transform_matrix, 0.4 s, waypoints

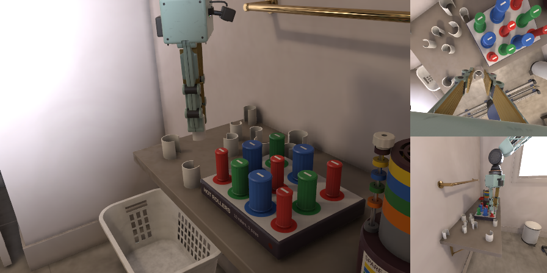R 972 -108 163, 0 1 -100, -60 -80 -1, 32. Camera 635 -748 439, 44 80 -41, 86 -51 -7
matrix: 0.797 -0.604 0.002 0.972 -0.604 -0.797 0.010 -0.108 -0.004 -0.009 -1.000 0.163; gripper: 0.032

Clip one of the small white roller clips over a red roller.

matrix: 0.705 -0.710 -0.001 0.984 -0.710 -0.705 0.003 -0.179 -0.003 -0.001 -1.000 0.165; gripper: 0.000
